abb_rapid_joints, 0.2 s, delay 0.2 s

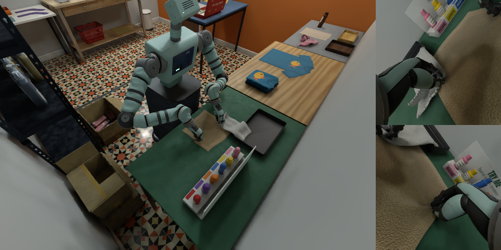R joints 28 63 -42 129 50 -81 82, 426 -225 14, 1 0 -100, 99 14 1, 0, tips 14 36 101, 20 46 105, 4 47 104. L joints 42 14 -52 110 43 -114 93, 433 -26 18, 2 0 -100, -98 21 -2, 5, tips 13 -44 103, 18 -61 105, 4 -61 103. Torso joints 227. Base. Camera 777 -708 848, -42 48 -77, 74 67 1
T_ROB_R: MoveAbsJ [28.3,63.0,-42.1,128.7,49.7,-81.3,81.9], vmax, fine, tool0;
T_ROB_R: g_MoveTo 0.0;
T_ROB_R: Set_thumb [14.1,35.6,101.5];
T_ROB_R: Set_index [20.2,46.4,105.0];
T_ROB_R: Set_middle [3.5,47.5,104.2];
T_ROB_L: MoveAbsJ [42.4,14.5,-52.3,109.6,42.5,-113.8,92.8], vmax, fine, tool0;
T_ROB_L: g_MoveTo 4.8;
T_ROB_L: Set_thumb [13.2,-43.8,103.0];
T_ROB_L: Set_index [17.9,-61.3,105.3];
T_ROB_L: Set_middle [3.7,-61.1,102.8];
Set_torso [226.8];
Set_base [0.0,0.0,0.0];

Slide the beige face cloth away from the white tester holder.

T_ROB_R: MoveAbsJ [30.6,65.4,-41.8,131.2,53.8,-83.6,84.0], vmax, fine, tool0;
T_ROB_R: Set_thumb [16.0,54.5,93.5];
T_ROB_R: Set_index [15.9,28.7,96.9];
T_ROB_R: Set_middle [4.2,39.1,100.8];
T_ROB_L: MoveAbsJ [43.3,13.9,-50.4,111.4,47.0,-118.9,94.3], vmax, fine, tool0;
T_ROB_L: g_MoveTo 0.0;
T_ROB_L: Set_thumb [15.8,-65.6,91.6];
T_ROB_L: Set_index [16.9,-42.3,100.3];
T_ROB_L: Set_middle [3.7,-53.6,102.5];
Set_torso [226.0];
Set_base [-0.1,0.2,0.0];
